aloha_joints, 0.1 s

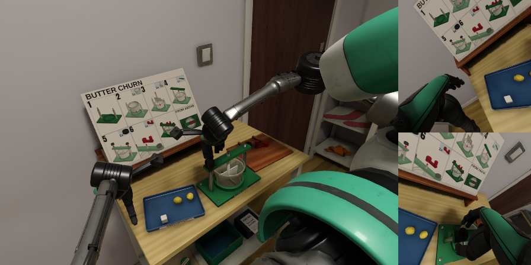R joints 113 3 -100 94 -108 99 -60, 470 78 148, 0 0 -100, 86 -51 0, 45, tips 14 17 124, 23 77 125, 6 77 125, -10 41 66, -21 40 59. L joints 41 87 -33 119 67 -60 36, 491 357 125, 0 0 -100, -100 -1 0, 96, tips 15 12 123, 21 -106 124, 4 -106 125, -13 -107 122, -28 -104 102. Torso joints 228. Base. Camera 16 407 601, 71 -47 -52, -59 -80 -8
[0.720, 1.523, -0.572, 2.077, 1.174, -1.047, 0.634, 1.00, 0.015, 0.012, 0.123, 0.021, -0.106, 0.124, 0.004, -0.106, 0.125, -0.013, -0.107, 0.122, -0.028, -0.104, 0.102, 1.967, 0.046, -1.746, 1.638, -1.887, 1.721, -1.048, 0.47, 0.014, 0.017, 0.124, 0.023, 0.077, 0.125, 0.006, 0.077, 0.125, -0.010, 0.041, 0.066, -0.021, 0.040, 0.059, 0.228, 0.000, 0.000, 0.000]

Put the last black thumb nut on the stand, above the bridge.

[0.719, 1.522, -0.573, 2.076, 1.172, -1.048, 0.634, 1.00, 0.015, 0.012, 0.123, 0.021, -0.106, 0.124, 0.004, -0.106, 0.125, -0.013, -0.107, 0.122, -0.028, -0.104, 0.102, 1.959, 0.203, -1.738, 1.813, -2.008, 1.494, -1.386, 0.47, 0.014, 0.017, 0.124, 0.023, 0.077, 0.125, 0.006, 0.078, 0.125, -0.010, 0.041, 0.066, -0.021, 0.039, 0.060, 0.228, 0.000, 0.000, 0.000]
